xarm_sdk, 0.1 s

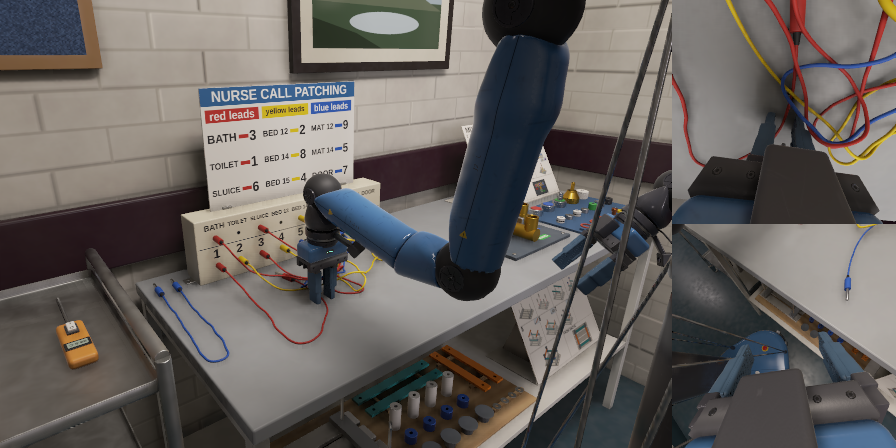R 284 33 882, -6 68 -73, 100 9 0, 94. L 295 513 792, 2 2 -100, 73 -69 0, 26. Base. Camera -560 359 1269, 93 14 -35, 15 -99 0
right.set_servo_cartesian([284.2, 33.4, 881.8, 180.0, -43.0, 95.3])
right.set_gripper_position(850)
left.set_servo_cartesian([294.6, 513.3, 792.4, 180.0, -1.5, 46.6])
left.set_gripper_position(231)
base.move(0.0, 0.0, 0.0)

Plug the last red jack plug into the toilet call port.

right.set_servo_cartesian([284.5, 33.9, 881.7, 180.0, -43.0, 95.3])
left.set_servo_cartesian([294.5, 513.4, 790.3, 179.8, -1.7, 46.6])
left.set_gripper_position(0)
base.move(-0.1, -0.1, 0.0)
